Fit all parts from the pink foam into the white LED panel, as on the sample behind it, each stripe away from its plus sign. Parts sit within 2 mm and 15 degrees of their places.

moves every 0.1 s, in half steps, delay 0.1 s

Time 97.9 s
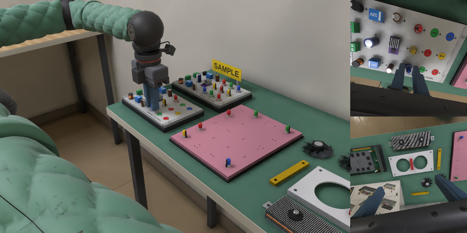C530 R574555357500600500432500573110e522553256 L475610457500600500560500420017e397563555

L504470498500494500500
L513480496500490500508e515486495
L531486494500480500500
L547488491500468500500
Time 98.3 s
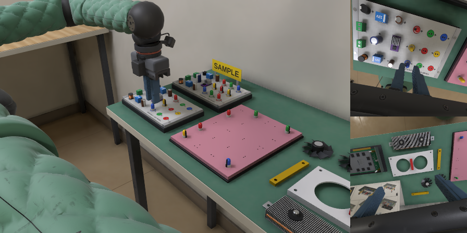C530 R574555357500600500432500573110e522553256 L477604456500600500563500422017e398560554

L569490487500454500500
L587490483501442497500
L600492481501432497500
L610494479500426500500
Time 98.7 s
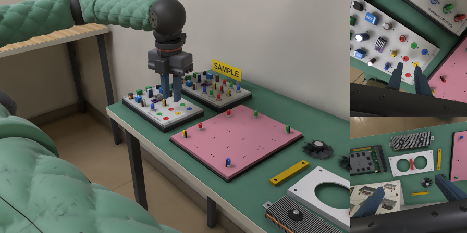C530 R574555357500600500432500573110e522553256 L492602454500600500585500447025e409558548

L614496479500424500500
L614500479501424497500e580494435
L610504481501426497500e576498433
L610506479501424497500
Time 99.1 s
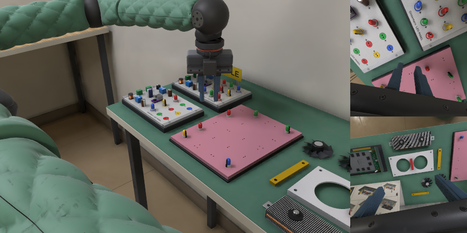C530 R574555357500600500432500573110e522553256 L517602449499600500600501501025e426557536

L595510481501434497500
L583510485501444497500
L557508490501460497500
L535504494501474497500
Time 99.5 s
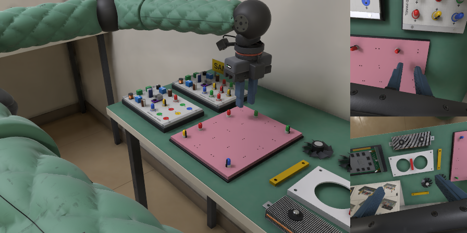C530 R574555357500600500432500573110e522553256 L539605445499600500587501550025e439558522

L515500499501488497500
hold
hold
hold
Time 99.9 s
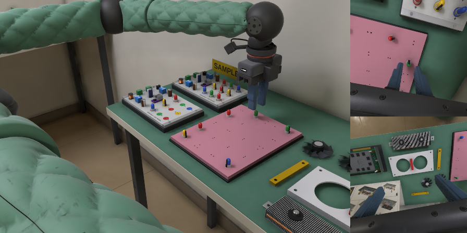C530 R574555357500600500432500573110e522553256 L544606444500600500580500560025e442559519

L497510499
L497520499
L498522501
L498516501e508512489
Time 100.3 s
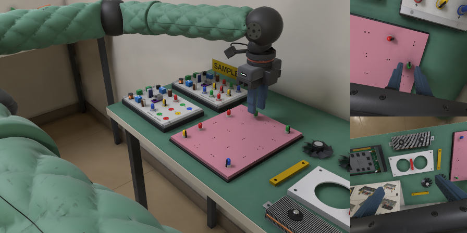C530 R574555357500600500432500573110e522553256 L544609444500600500580500560025e442560519

L497510499e508508489
L497504499500500500475e508506489
hold
hold
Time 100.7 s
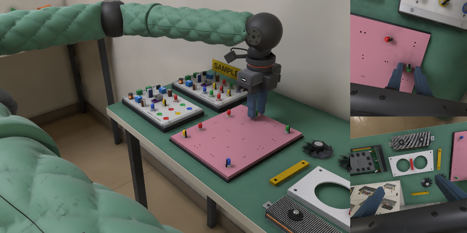C530 R574555357500600500432500573110e522553256 L544612444500600500580500560022e442561519

hold
L498494501
L498480501
L496464500
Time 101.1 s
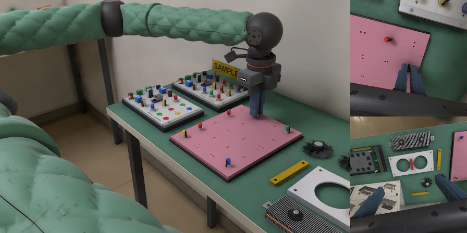C530 R574555357500600500432500573110e522553256 L544611444500600500580500560008e442561519

L492454502
L485452505
L471462509
L457474516
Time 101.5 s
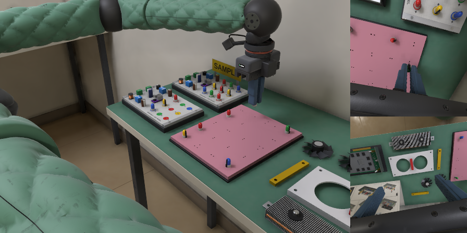C530 R574555357500600500432500573110e522553256 L542602445500600500580500560008e441557520

L438484523e465496539
Re506506508 L419488530
L405490534
L402492536
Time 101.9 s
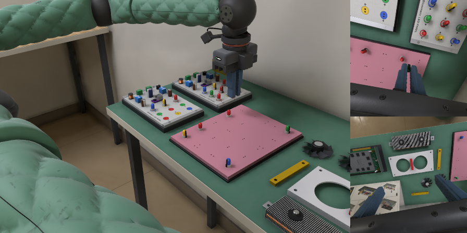C530 R574555357500600500432500573110e523554256 L528599450501600501580499560008e432555530

L398500537
L400502537
L411506531
L424506527
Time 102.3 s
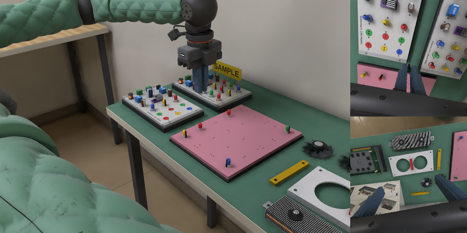C530 R574555357500600500432500573110e522553255 L507599458501600500580499560008e417557543

L445504520
L464502513
L481500507
hold
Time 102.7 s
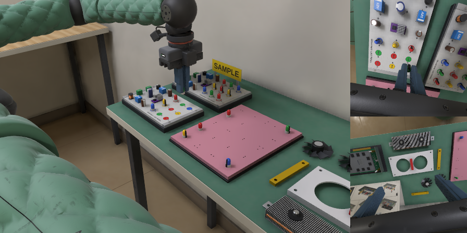C530 R574555357500600500432500573110e522553255 L496601462500600500580500560008e407559549

hold
L497498499
L496500500
L496514502
L499526503
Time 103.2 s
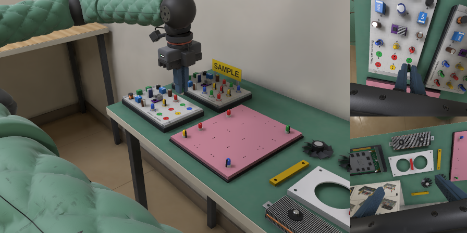C530 R574555357500600500432500573110e522553255 L496601462500600500580500560008e406559550

L498528501
L497522499
L497516499
L498512501
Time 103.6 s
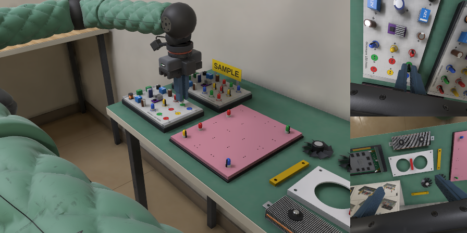C530 R574555357500600500432500573110e522553255 L496608462500600500580500560008e406562550

L498510501
L497510499
hold
hold
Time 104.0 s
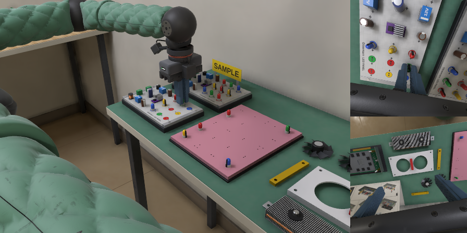C530 R574555357500600500432500573110e522553255 L496610462500600500580500560008e406564550

L497502499498500501514
L497500499498500501509
hold
L497494499
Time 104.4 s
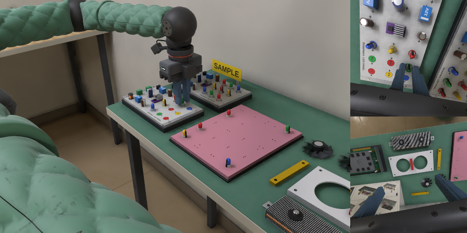C530 R574555357500600500432500573110e522553255 L496610462500600500580500560017e406564550

L496476502e507484497
L498464501
L503468496
L512478492500500500508
